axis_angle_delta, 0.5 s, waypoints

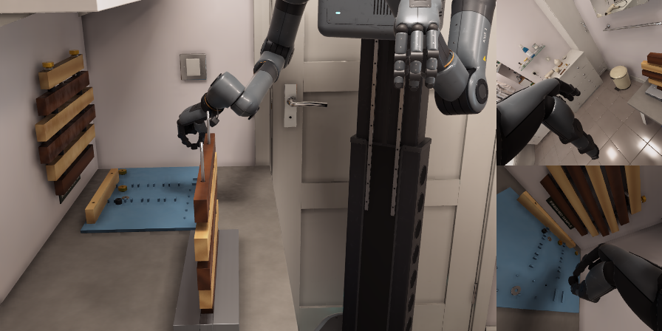R 261 -445 181, -37 -20 -91, 25 -96 11, 4, tips 16 33 123, 25 62 125, 6 44 67, -13 41 59. L 509 216 464, 0 0 -100, -94 -33 0, 96, tips 17 13 122, 29 -106 123, 6 -107 125, -18 -107 121. Camera 1424 490 627, -79 -51 -33, -54 84 -2

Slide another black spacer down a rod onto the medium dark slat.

right position: 14.1 7.5 11.3; rotation: 0.01 0.00 1.00 31.9; gripper: 0.0; thumb: 0.1 0.5 -0.1; index: 0.0 -0.5 -0.2; middle: 0.0 0.0 0.0; ring: 0.0 0.0 0.0
left position: 0.0 0.0 0.0
